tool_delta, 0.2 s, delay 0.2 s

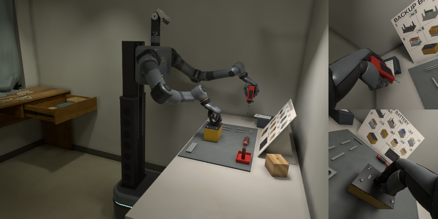R 333 498 1458, 3 100 1, 92 -2 -39, 8, tips 17 33 123, 24 58 125, 6 58 124, -14 43 56. L 642 370 1734, 2 100 1, -98 2 17, 36, tips 13 -21 123, 26 -72 125, 6 -75 125, -14 -67 121. Base. Camera 613, 1 28 96, 100 -3 0

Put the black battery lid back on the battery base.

R503498500500500499492t504526490i499483493m500488494r500500500 L500500499500500500485t506468489i498520495m500512497r500500500 B500500500
